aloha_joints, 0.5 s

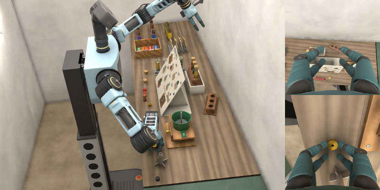R joints 43 49 -99 120 -141 72 -98, 258 -149 823, -1 0 -100, 100 1 -1, 22, tips 19 -18 131, 19 19 132, -19 19 131, -19 -19 131. L joints 102 42 -63 89 -105 105 -46, 569 227 1353, 50 2 -87, 5 -100 0, 39, tips 19 27 131, 19 -28 131, -19 -27 131, -19 27 131. Torso joints 820. Base. Camera 211 -1458 2175, 1 80 -60, 99 -7 -8
[1.781, 0.731, -1.106, 1.547, -1.834, 1.826, -0.805, 0.35, 0.019, 0.027, 0.131, 0.019, -0.028, 0.131, -0.019, -0.027, 0.131, -0.019, 0.027, 0.131, 0.758, 0.859, -1.723, 2.101, -2.456, 1.249, -1.714, 0.19, 0.019, -0.018, 0.131, 0.019, 0.019, 0.132, -0.019, 0.019, 0.131, -0.019, -0.019, 0.131, 0.820, 0.000, 0.000, 0.000]

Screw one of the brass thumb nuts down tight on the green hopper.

[1.781, 0.731, -1.106, 1.547, -1.834, 1.826, -0.805, 0.35, 0.019, 0.027, 0.131, 0.019, -0.028, 0.131, -0.019, -0.027, 0.131, -0.019, 0.027, 0.131, 0.755, 0.859, -1.722, 2.100, -2.456, 1.249, -1.706, 0.03, 0.019, -0.008, 0.127, 0.019, 0.002, 0.124, -0.019, 0.003, 0.125, -0.019, -0.002, 0.125, 0.820, 0.000, 0.000, 0.000]
